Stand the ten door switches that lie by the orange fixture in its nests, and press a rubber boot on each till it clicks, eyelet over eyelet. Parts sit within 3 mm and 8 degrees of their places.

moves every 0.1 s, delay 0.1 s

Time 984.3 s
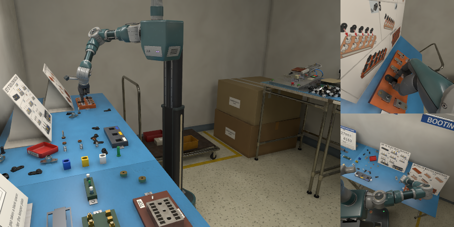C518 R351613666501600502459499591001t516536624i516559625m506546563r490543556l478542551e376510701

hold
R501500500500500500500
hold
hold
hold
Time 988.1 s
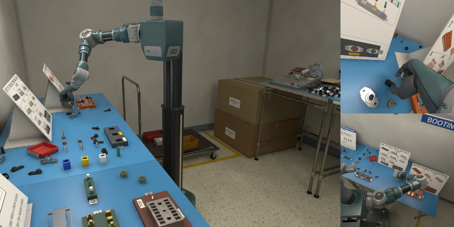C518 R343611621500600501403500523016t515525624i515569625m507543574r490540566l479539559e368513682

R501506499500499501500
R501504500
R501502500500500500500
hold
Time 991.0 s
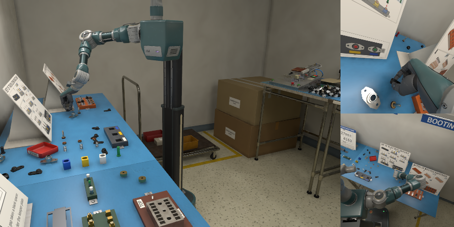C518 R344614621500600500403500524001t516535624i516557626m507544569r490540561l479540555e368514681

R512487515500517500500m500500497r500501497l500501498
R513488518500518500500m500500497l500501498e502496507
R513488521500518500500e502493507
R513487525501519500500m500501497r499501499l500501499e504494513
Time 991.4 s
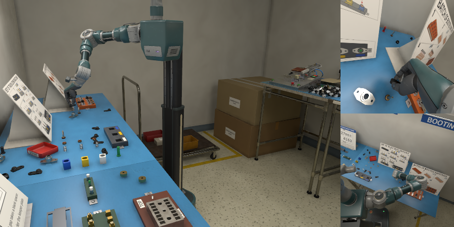C518 R348608627500600499411500545001t516535624i516556625m507544565r490541558l479540552e368513684

R512487531501520500500
R511489541500522500500
R508489551500522500500r500501499
R504491558500520499500
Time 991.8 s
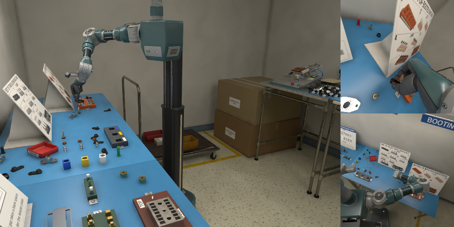C518 R352603640499600500428499569001t516535624i516556625m507545562r490542557l478541551e371510692

R501493561500516500500
R498495562500513500500
R495497561500510500500
R493499561500508500500
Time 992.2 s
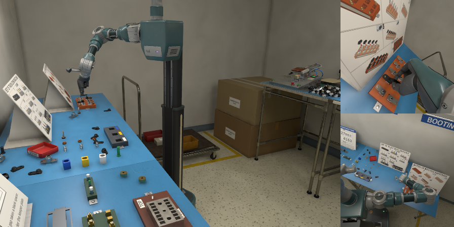C518 R352600666499600500447500585001t516535624i516556625m507545562r490542556l478541551e383507711

R492500560501507500500e533493532
R492501555501505500500e529495525
R493503546500504501500e524496519
R495504535500503501500
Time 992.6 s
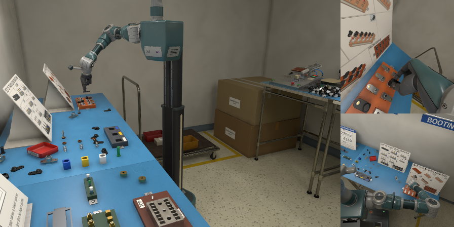C518 R349600691500600500456500590001t516535624i516556625m507545562r490542556l478541551e397504724

R496505524
R498505512500501500500
R500506503
R501505499
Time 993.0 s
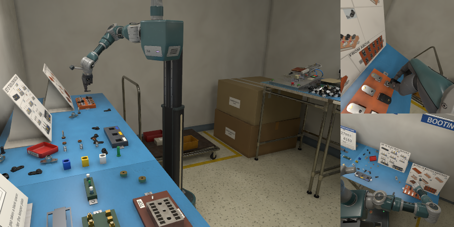C518 R347602702499600499459500591001t516535624i516556625m507545562r490542556l478541551e401502727

R501503499
R501501499
hold
Rt502511496r500501500
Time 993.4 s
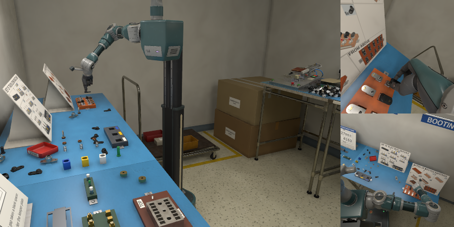C518 R346604702499600499459500591001t516535624i516556625m507545562r490542556l478541551e400502727

hold
hold
R501502499501501500500
R501504499
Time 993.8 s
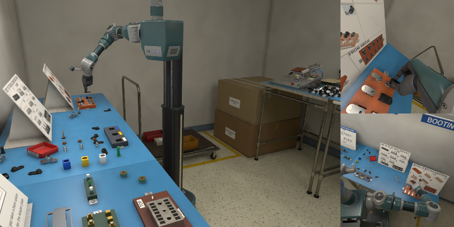C518 R346604702499600499459500591001t516535624i516556625m507545562r490543556l478541551e400502727

R501505499501501501500
R501505500501501501500
R501505500
R501505500500501500500
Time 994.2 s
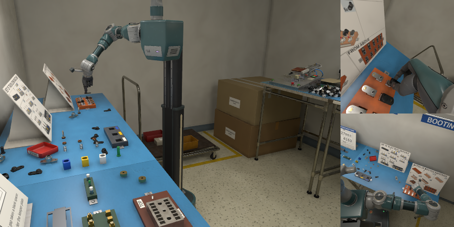C518 R346606702499600501461499592001t516535624i516556625m507545562r490543556l478541551e398503725

R501506499
R501506499
R501505499
R501505500
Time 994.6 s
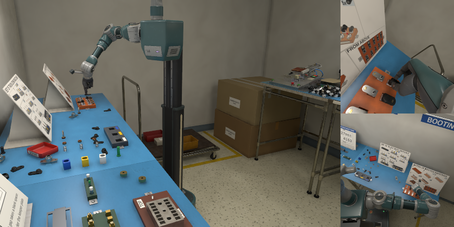C518 R346609702499600501461499592002t516535624i516557625m507545562r490543556l478541551e396503724

R501505500
R501505500
R502505499
R502504499
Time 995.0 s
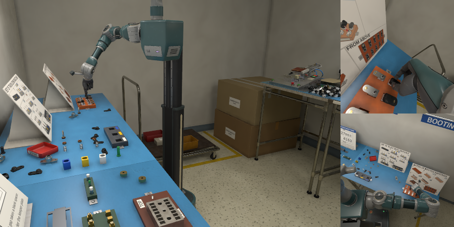C518 R346611702499600501462499592002t516534624i516557625m507545562r490543556l478541551e394504722

R501503499
R501503500
hold
Rt500511497
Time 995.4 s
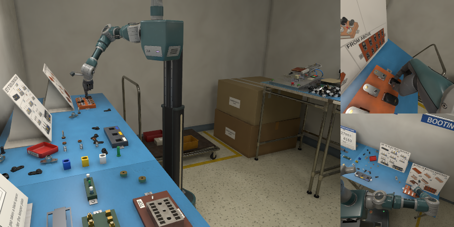C518 R347612702499600501461499592002t516534624i516557626m507545562r490543556l478541551e393504722

hold
hold
R501500499
hold
hold
hold
R501499499
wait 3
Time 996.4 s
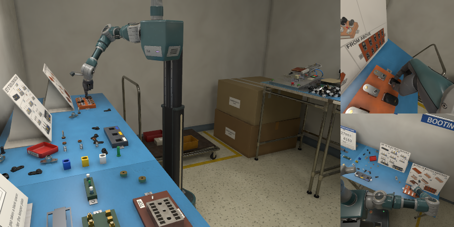C518 R347612702499600501461499592002t516534624i516557626m507545562r490543556l478541551e394504722

Rt500510497i501491497
Rt500504499i500496499
Rt500499500i500501500
Rt500499500
R501500500t500498500i500501500
Rt500498500i500502500
Rt500495500i499505500m500500501
Rt500491500i499510499m500500502r500500503l500499504
Rt500494500m500499507r500500504l500499503
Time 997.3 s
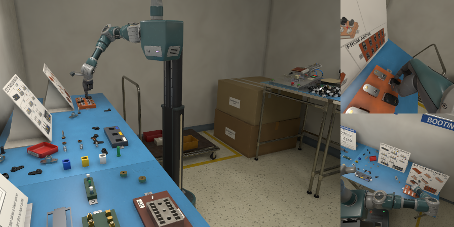C518 R346612702499600501461499592008t516530624i516561626m507545563r490543556l478541551e394504722

Ri500505500m499498508r500499504l501497504
Rm499499504r500497504l501498503
R501490499m500500502r500497504l501499503
R502480499499500500500i500499500m500500502r500498503
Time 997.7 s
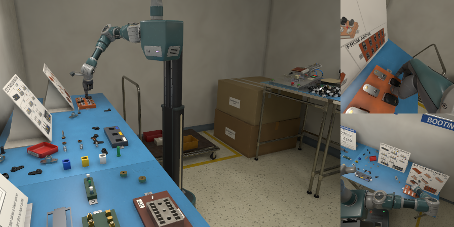C518 R346612702499600501461499592017t515524624i515570625m506543570r490541561l479539556e394504722

R507479487499502500500r500500502l500500502
R513485472500505500500m500500502r500500502
R518490454500508500500m500500502
R521493445500510500500m500500502r500500501
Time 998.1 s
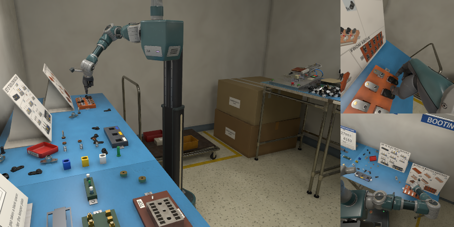C518 R349605697499600500465500594017t515524624i515570626m506543572r490540565l479538559e396503723

R523494441500511499500m500500502l500501501
R525495441500511499500
R525496441500510499500
R525497442500510500500
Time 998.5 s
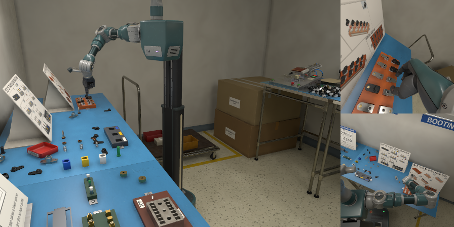C518 R358603673499600500479500598017t515524624i515569626m506543574r490540566l478539560e383507711

R524498442500511500500e469507449
R524499442500511499500
R523499441500511499500
R525501442500511499500
